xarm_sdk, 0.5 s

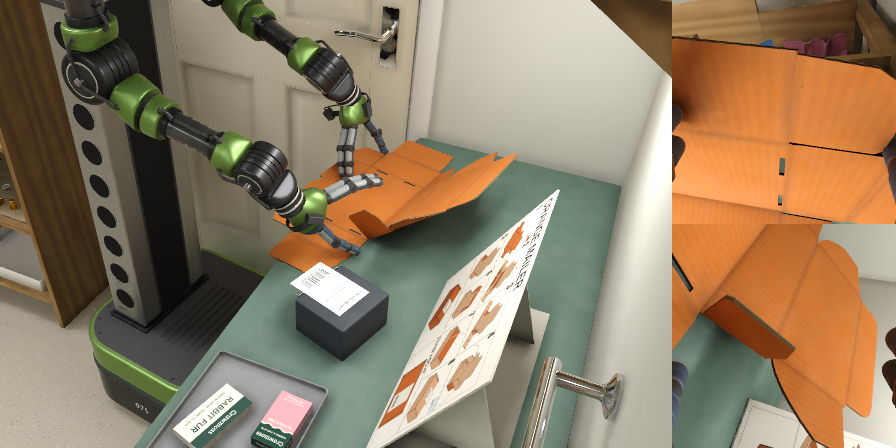R 544 -49 82, 61 73 -31, 3 37 93, 126, tips 0 -75 146, 12 74 147, -12 74 147. L 406 209 18, 36 -15 -92, 12 99 -11, 126, tips 0 76 145, 12 -74 147, -12 -74 147. Base. Camera 1040 -990 908, -40 67 -62, 85 52 2
right.set_servo_cartesian([544.2, -48.5, 82.4, 108.5, 11.9, 144.1])
right.set_gripper_position(850)
right.move_thumb(0.0, -74.6, 145.6)
right.move_index(11.5, 73.7, 146.7)
right.move_middle(-11.5, 73.7, 146.7)
left.set_servo_cartesian([406.0, 209.4, 17.6, -173.2, 22.1, 175.5])
left.set_gripper_position(850)
left.move_thumb(0.0, 75.8, 145.0)
left.move_index(11.5, -73.9, 146.7)
left.move_middle(-11.5, -74.1, 146.5)
base.move(0.0, 0.0, 0.0)

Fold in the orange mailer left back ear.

right.set_servo_cartesian([541.0, -109.8, 80.1, 108.5, 11.9, 141.3])
right.move_thumb(0.0, -81.3, 142.8)
right.move_index(11.5, 73.6, 146.8)
right.move_middle(-11.5, 73.6, 146.8)
left.set_servo_cartesian([415.8, 154.9, 17.7, -172.9, 22.1, 172.8])
left.move_thumb(0.0, 74.9, 146.0)
left.move_index(11.5, -74.0, 146.6)
base.move(0.0, -0.1, 0.0)
